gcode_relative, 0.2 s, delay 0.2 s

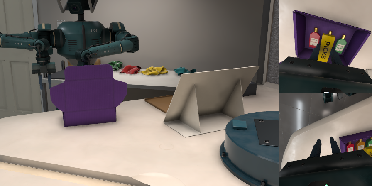R 360 -224 143, 0 1 -100, 1 100 1, 30. L 504 -43 106, -1 -1 -100, -1 100 -1, 34. Base. Camera 2005 -180 542, -93 25 -27, 26 96 -1

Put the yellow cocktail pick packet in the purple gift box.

T2 G91 G1 X0.3 Y-0.2 Z-0.2 A0.0 B0.0 C0.0 S0.2
